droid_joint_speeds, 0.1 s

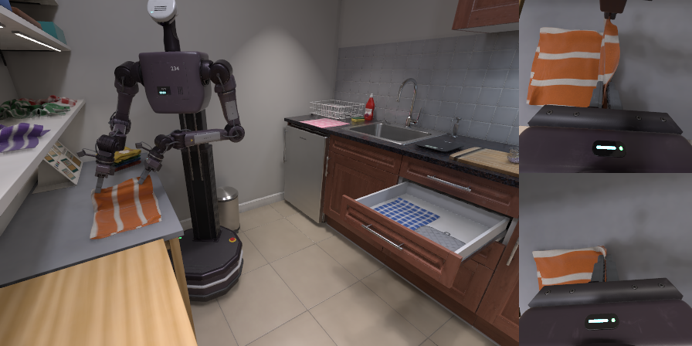R joints -17 30 -20 117 21 -83 67, 399 -282 878, 29 -28 -92, -83 -55 -9, 3. L joints -11 11 -61 107 17 -52 -16, 303 -141 880, 41 -48 -77, -83 -55 -9, 9. Torso joints 839. Base. Camera 1308 507 1356, -92 -8 -39, -8 100 -2

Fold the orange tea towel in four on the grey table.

[0.26, -0.03, -0.11, -0.09, -0.02, -0.20, 0.02, 0.99, -0.03, -0.02, 0.25, 0.09, -0.31, -0.13, 0.09, 0.96, 0.001, 0.000, 0.000, 0.00]
